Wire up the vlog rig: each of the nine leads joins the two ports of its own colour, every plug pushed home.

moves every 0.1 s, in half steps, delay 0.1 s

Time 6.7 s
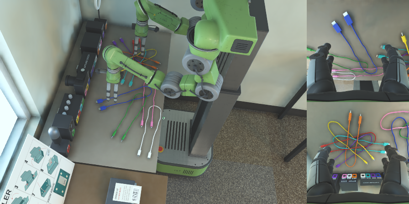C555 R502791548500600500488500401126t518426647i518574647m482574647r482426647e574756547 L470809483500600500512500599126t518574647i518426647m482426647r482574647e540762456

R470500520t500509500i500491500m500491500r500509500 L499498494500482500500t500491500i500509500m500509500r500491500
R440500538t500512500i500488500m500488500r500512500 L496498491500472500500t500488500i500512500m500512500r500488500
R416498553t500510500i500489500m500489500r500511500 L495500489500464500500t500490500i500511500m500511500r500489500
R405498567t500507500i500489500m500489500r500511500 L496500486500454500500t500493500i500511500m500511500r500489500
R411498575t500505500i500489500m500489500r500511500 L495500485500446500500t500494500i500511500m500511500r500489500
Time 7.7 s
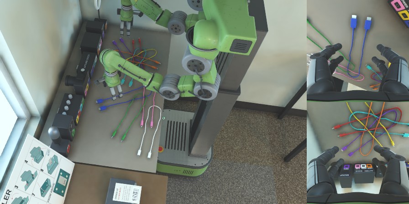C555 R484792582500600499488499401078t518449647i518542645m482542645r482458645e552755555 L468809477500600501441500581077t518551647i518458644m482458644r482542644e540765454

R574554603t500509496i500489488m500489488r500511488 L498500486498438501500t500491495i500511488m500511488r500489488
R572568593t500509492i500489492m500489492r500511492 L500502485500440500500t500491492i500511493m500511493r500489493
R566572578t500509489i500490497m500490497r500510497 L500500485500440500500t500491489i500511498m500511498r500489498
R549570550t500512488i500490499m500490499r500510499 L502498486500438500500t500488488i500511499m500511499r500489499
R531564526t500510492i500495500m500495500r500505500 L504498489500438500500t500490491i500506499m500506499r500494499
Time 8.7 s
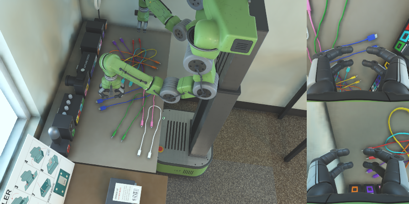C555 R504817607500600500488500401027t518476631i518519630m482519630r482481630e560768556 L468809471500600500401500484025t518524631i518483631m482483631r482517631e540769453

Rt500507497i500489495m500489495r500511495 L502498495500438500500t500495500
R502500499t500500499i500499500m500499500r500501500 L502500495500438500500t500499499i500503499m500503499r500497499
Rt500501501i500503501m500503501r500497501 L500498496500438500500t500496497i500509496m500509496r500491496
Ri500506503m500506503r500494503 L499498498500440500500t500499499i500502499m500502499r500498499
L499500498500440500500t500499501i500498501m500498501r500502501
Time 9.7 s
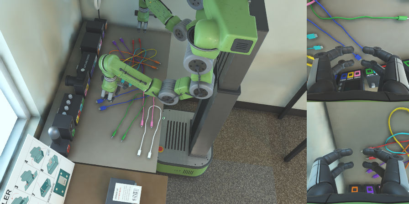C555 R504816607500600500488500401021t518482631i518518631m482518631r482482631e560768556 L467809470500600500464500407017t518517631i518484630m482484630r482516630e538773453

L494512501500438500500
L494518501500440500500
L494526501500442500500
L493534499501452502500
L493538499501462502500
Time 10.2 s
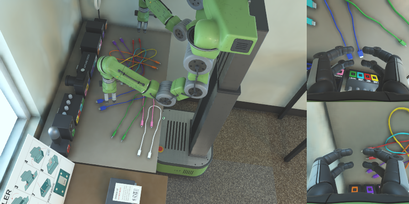C555 R504816607500600500488500401021t518482631i518518631m482518631r482482631e560768556 L465813470500600500518500402017t518517631i518484630m482484630r482516630e535778454

L495534498500472500500
L497530499500478500500
L499522498
L502516499501496502500
hold
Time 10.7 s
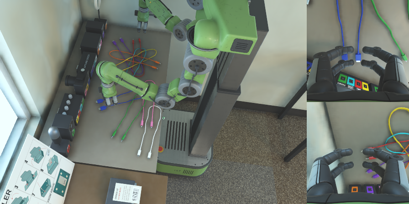C555 R504816607500600500488500401021t518482631i518518631m482518631r482482631e560768556 L463822470500600500541500409017t518517631i518484630m482484630r482516630e535783454

L502502499
hold
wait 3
L503498497
R504498498
hold
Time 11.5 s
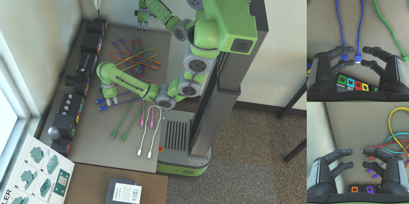C555 R504816607500600500488500401021t518482631i518518631m482518631r482482631e560768556 L464823470500600500541500409017t518517631i518484630m482484630r482516630e536783454

R502498499 L502498499
hold
L502500499
L502506499502498499500
L502516499
L501532497500496500500
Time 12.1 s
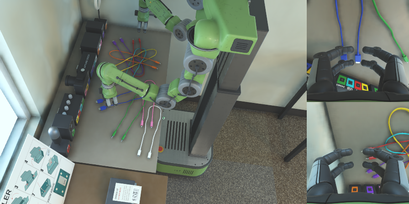C555 R504816607500600500488500401021t518482631i518518631m482518631r482482631e560768556 L464824470500600500542500409017t518517631i518484630m482484630r482516630e536783454

L502544499
L502544499500498500500
L504534498
L503520497
L503512497
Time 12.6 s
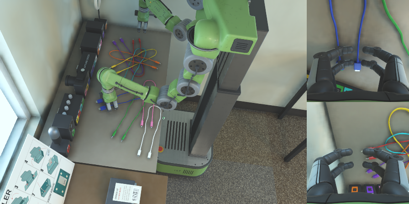C555 R504816607500600500488500401021t518482631i518518631m482518631r482482631e560768556 L464834470501600500543500410017t518517631i518484630m482484630r482516630e538785453

L503508497
L503506497
hold
hold
L502502499
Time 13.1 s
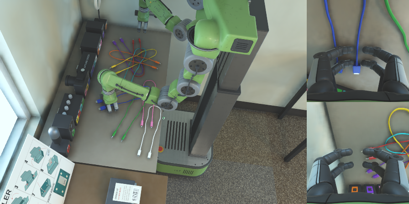C555 R504816607500600500488500401021t518482631i518518631m482518631r482482631e560768556 L464835469500600500543500410017t518517630i518484630m482484630r482516630e538785453

Lt500494500i500505500m500504500r500496500
hold
L502504499m500504500r500496500
Lt500497501i500504501m500504501r500496501
Lt500498501i500504501m500504501r500496501
Lt500497501i500504501m500504501r500496501
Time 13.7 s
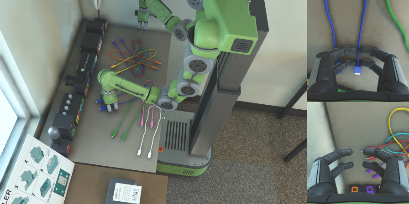C555 R504816607500600500488500401021t518482631i518518631m482518631r482482631e560768556 L464835469500600500543500410005t518510630i518489630m482488630r482511630e538785453

Lt500497500i500505500m500505500r500495500
Lt500496500i500505500m500501500r500499500
Lt500496500i500505500
Lt500495500i500506500
Lt500496497i500508496m500508496r500492496
Lt500487490i500520485m500521486r500479486
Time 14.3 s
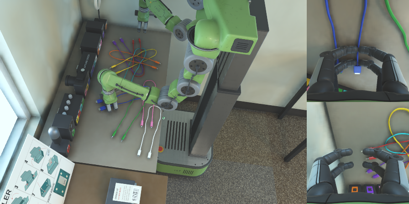C555 R504816607500600500488500401021t518482631i518518631m482518631r482482631e560768556 L464835469500600500543500410000t518507632i518492632m482490631r482509631e538785453

L504502498t500480482i500530472m500530474r500470474
L504492498t500479481i500532470m500531471r500469471
L501474502500502500500t500479482i500531472m500530473r500471473
L498454510500506500500t500481485i500528476m500528478r500473478
L492444530500516500500t500483487i500526479m500525481r500476481
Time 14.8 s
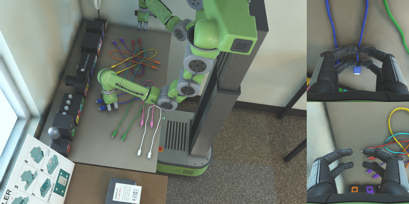C555 R504816607500600500488500401021t518482631i518518631m482518631r482482631e560768556 L464833469500600500543500410000t518506630i518493630m482492629r482506629e538785453

R502498499 L483442556500532500500t500485489i500523483m500522485r500479485
L473450582500546500500t500488491i500520486m500519488r500482488
L468464600501554502500t500490493i500517489m500516491r500485491
L468484604501552502500t500492495i500513492m500512493r500489493
L470504594501544502500t500495497i500509495m500508496r500493496
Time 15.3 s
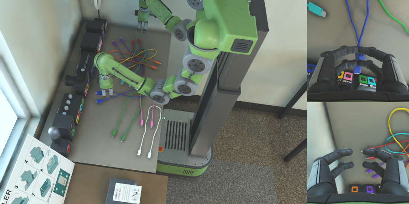C555 R504816607500600500488500401021t518482631i518518631m482518631r482482631e560768556 L459821485500600500514500401000t518507631i518493631m482492631r482506630e528780460

L478522573502532499500t501496497i500507496m500506497r500495497
L487534545503518501500r500494497
L494536520
L500530504
L501516497
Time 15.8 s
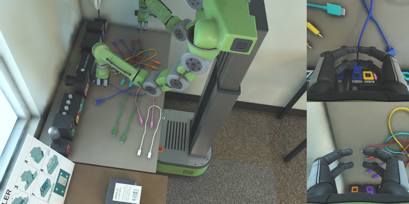C555 R504816607500600500488500401021t518482631i518518631m482518631r482482631e560768556 L453827502500600500489500401000t519507631i518493632m482492631r482507631e522777467

hold
L501500497
hold
hold
L495498498
L487498499503500501500
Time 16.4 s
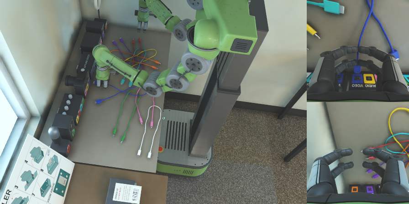C555 R504816607500600500488500401021t518482631i518518631m482518631r482482631e560768556 L453828502499600501490500401000t519507631i518493632m482492631r482507631e522777467

L482498499504500500500
L482498499
L487498499
L487498499
L488498499501500502500
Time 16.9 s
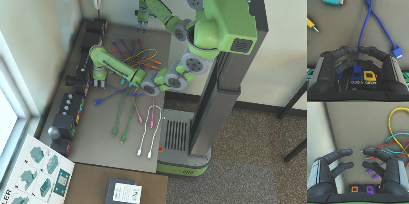C555 R504816607500600500488500401021t518482631i518518631m482518631r482482631e560768556 L449828502500600502489502401000t519507631i518493632m482492631r482507631e518775468

L488498499
L489498500
L487496501
L485494500
L482494499t500495497i500508495m500507496r500493496
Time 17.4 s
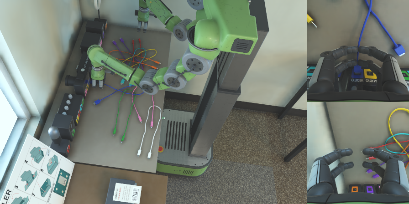C555 R505816607500600500488500401021t518482631i518518631m482518631r482482631e560768556 L447828503500600503490503401000t519507631i518493632m482492631r482508631e516774468

L480494500i500509495m500508496r500492496
L478494499t500494496i500509494m500509495r500491495
Lt500493496i500510494
Li500511493m500510494r500490494
Lt500492495i500512492m500511493r500489493
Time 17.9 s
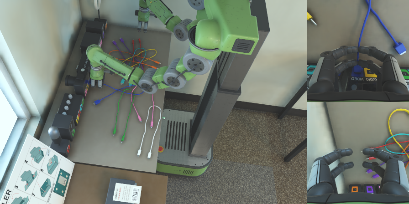C555 R505816607500600500488500401021t518482631i518518631m482518631r482482631e560768556 L445828503499600503490503401000t519507631i518493632m482492631r482508631e515773469

Li500513492m500512493r500488493
Lt500491494i500514491m500512492r500487492
L489496500
L496496500t500495496i500508494m500508495r500492495
L504496498t500503498i500498497m500499498r500501498
L504496498t500509500i500491499m500492500r500508500
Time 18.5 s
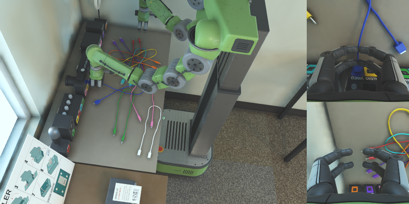C555 R505816607500600500488500401021t518482631i518518631m482518631r482482631e560768556 L445828503499600503490503401000t519507631i518493632m482492631r482508631e515773469

L502494499t500510500i500490500m500491500r500509500
L502488499m500491501r500509501
L504482498t500502500i500497500m500493500r500507500
L506472493500494500500m500498500r500503500
L507464486499484498500m500501500r500499500
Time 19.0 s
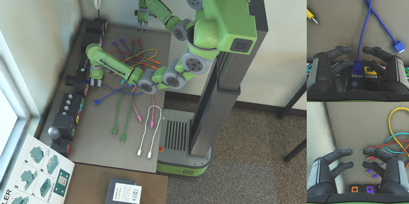C555 R504816607500600500488500401021t518482631i518518631m482518631r482482631e560768556 L446826503499600503490503401017t519517631i518483631m482482631r482518631e516774469

L514468467499464498500
L521476449499442498500
L529490432497424497500
L527498424497416497500
L525508429497428497500
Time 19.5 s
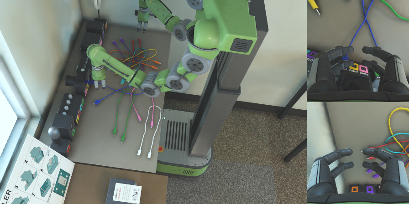C555 R504816607500600500488500401021t518482631i518518631m482518631r482482631e560768556 L449820493499600501527502404017t519517631i518484630m482483631r482517631e519776464

L520514443499448498500
L514514463499472498500
L507510482
L502506495
L502502499500500500500
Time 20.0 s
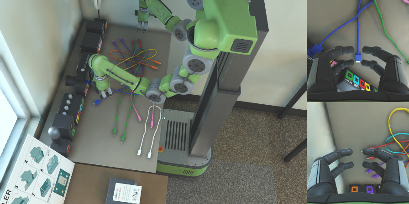C555 R504816607500600500488500401021t518482631i518518631m482518631r482482631e560768556 L453822481500600500563500422017t519517631i518484630m482483631r482517631e525780459

hold
hold
L502508499500498500500
L502518499
L502534499500498500500
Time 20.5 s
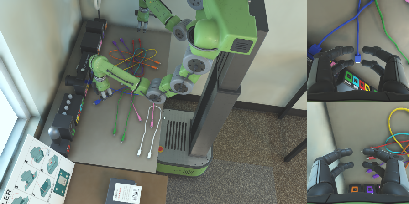C555 R504816607500600500488500401021t518482631i518518631m482518631r482482631e560768556 L454825481500600500564500423017t519517631i518484630m482483631r482517631e525780459

L502544499
L504544498
L502532499
L499518503
L497510503
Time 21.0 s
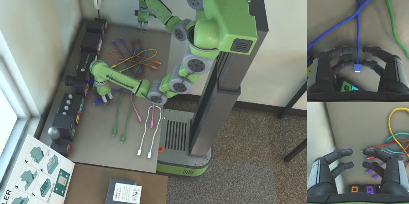C555 R504816607500600500488500401021t518482631i518518631m482518631r482482631e560768556 L454834481501600500564500423017t519517631i518484630m482483631r482517631e526781459

L499506503
L500506500
hold
hold
hold
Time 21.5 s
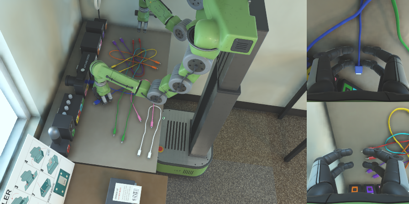C555 R504816607500600500488500401021t518482631i518518631m482518631r482482631e560768556 L453835482500600500564500423017t519517631i518484630m482484630r482516630e526781459

Lt500498500i500502500m500503500r500497500
L502504499t500495500i500505500m500505500r500495500
hold
Lt500496500i500505500m500505500r500495500
Lt500497500i500504500m500504500r500496500
Lt500497500i500504500m500504500r500496500
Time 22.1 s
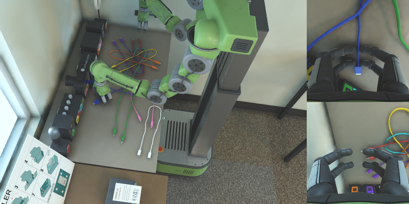C555 R504816607500600500488500401021t518482631i518518631m482518631r482482631e560768556 L453835482500600500564500423005t519511630i518490630m482490630r482510630e526781459

Lt500497501i500504501m500504501r500496501
Lt500497501i500504501m500499501r500501501
Lt500496500i500505500m500499500
Lt500495500i500506500
hold
L503504497t500492494i500513491m500513492r500487492
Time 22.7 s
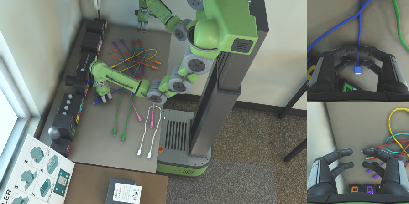C555 R504816607500600500488500401021t518482631i518518631m482518631r482482631e560768556 L453835482500600500564500423000t519507632i518493632m482490631r482510631e526781459

L503498497t500484486i500525479m500525482r500475481
L504486498t500481483i500529474m500527478r500472478
L503464507498504501500t500484487i500526479m500524482r500476482
L505446520498514501500t499486489i500522483m500521485r500479485
L506438548500536500500t499488492i500519487m500518489r500482489
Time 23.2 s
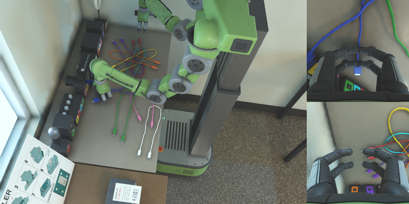C555 R504816607500600500488500401021t518482631i518518631m482518631r482482631e560768556 L453829484500600500561500421000t519506630i518494630m482492629r482507629e525780460

L508442577500556500500t500491494i500516490m500515492r500486492
L508458602500572500500t500493495i500512492m500511494r500489494
L508478610500578500500t500495497i500508495m500508496r500493496
L506496607500572500500t500497498i500506497m500505498r500495498
L505512594501560502500
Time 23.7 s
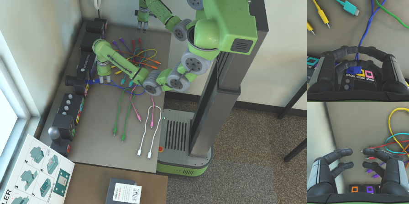C555 R504816607500600500488500401021t518482631i518518631m482518631r482482631e560768556 L455820508500600499507499400000t519507631i518494631m482492630r482508630e520775471

L504528564503538501500t500496497i500507496m500506497r500494497
L504538533503516501500t500495497i500508495m500507496r500493496
L503534512t500494496m500508495r500492495
L501522502i500510494m500509495r500491495
L501510497t500493495m500510494r500491494
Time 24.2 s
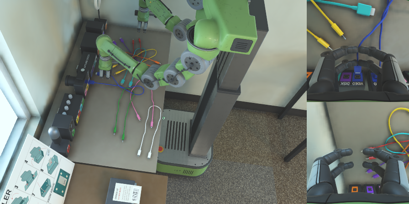C555 R504816607500600500488500401021t518482631i518518631m482518631r482482631e560768556 L455828518499600500489500401000t518507631i518494631m482492630r482508631e519774475

L501504497500500500500i500511493r500490494
Lt500492495i500512492m500511493r500489493
Li500513492m500512493r500488493
Lt500491494i500513491m500513492r500488492
L498498496503500503500i500514491r500487492
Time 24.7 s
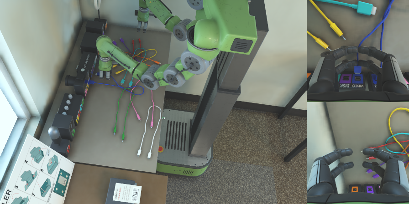C555 R504816607500600500488500401021t518482631i518518631m482518631r482482631e560768556 L455829518499600499489499401000t518507631i518494631m482492630r482508630e519774475

L492498497504502505500t500490493i500515490m500514491r500486491
L486500498505504506500i500516489r500485490
L484500498505504506500t500489493m500515490
L486498498t500489492i500517488m500516489r500484489
L486498498
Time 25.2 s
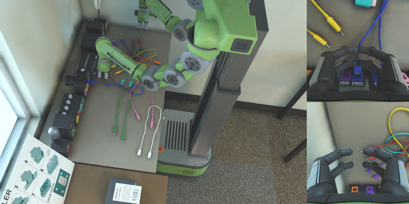C555 R504816607500600500488500401021t518482631i518518631m482518631r482482631e560768556 L452829518495600503487503401000t519507631i518494631m482492630r482508630e519774474

L487498499
L487498499
L488498499
L487496499501500502500
L485494500t500491494i500514491m500513492r500487492
